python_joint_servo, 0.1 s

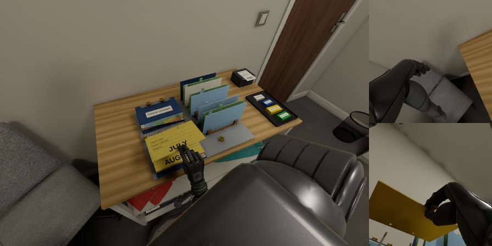R joints -28 12 -17 92 27 78 -30, 300 -228 128, 96 -24 11, -11 2 99, 0, tips 14 41 124, 23 53 126, 5 55 125, -10 42 56, -22 42 51. L joints 86 34 -50 97 58 -106 47, 523 174 441, 0 0 -100, -100 0 0, 96, tips 15 12 123, 21 -106 124, 4 -106 125, -13 -107 122, -28 -104 102. Torso joints 375. Base. Head -38 50. Camera 51 -47 663, 50 -40 -77, -62 -79 0
right.servo_j([-0.481, 0.207, -0.304, 1.602, 0.470, 1.364, -0.521])
right.gripper.move(0.000)
right.move_thumb(0.014, 0.041, 0.124)
right.move_index(0.023, 0.053, 0.126)
right.move_middle(0.005, 0.055, 0.125)
right.move_ring(-0.010, 0.042, 0.056)
right.move_little(-0.022, 0.042, 0.051)
left.servo_j([1.507, 0.586, -0.875, 1.694, 1.006, -1.847, 0.819])
left.gripper.move(0.096)
left.move_thumb(0.015, 0.012, 0.123)
left.move_index(0.021, -0.106, 0.124)
left.move_middle(0.004, -0.106, 0.125)
left.move_ring(-0.013, -0.107, 0.122)
left.move_little(-0.028, -0.104, 0.102)
torso.move(0.375)
base.move(0.000, 0.000, 0.000)
head.move(-0.664, 0.873)

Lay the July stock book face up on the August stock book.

right.servo_j([-0.411, 0.210, -0.352, 1.471, 0.492, 1.504, -0.502])
right.move_thumb(0.017, 0.061, 0.116)
right.move_index(0.021, 0.042, 0.121)
right.move_middle(0.006, 0.046, 0.121)
right.move_ring(-0.011, 0.042, 0.056)
right.move_little(-0.021, 0.041, 0.052)
